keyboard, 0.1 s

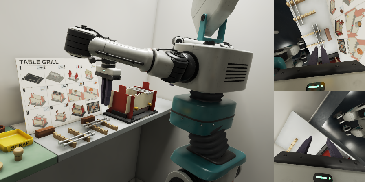R 245 214 1348, 0 100 1, -7 1 -100, 66. L -117 283 976, 0 100 0, -71 0 70, 14. Base. Camera 397, 2 21 98, 99 -12 0

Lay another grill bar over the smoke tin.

L> a5 f14 s9 q3
